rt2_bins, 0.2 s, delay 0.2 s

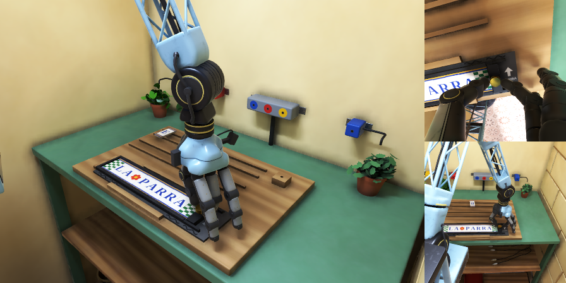R 527 -211 887, 0 0 -100, 3 -100 0, 23, tips 0 -24 176, 30 95 176, 0 22 178, -30 95 176. Camera 231 -704 1330, 49 75 -45, 84 -55 1

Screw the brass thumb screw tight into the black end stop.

0 128 128 154 128 128 128 168 128 123 128 128 133 124 128 133 128 128 136 122
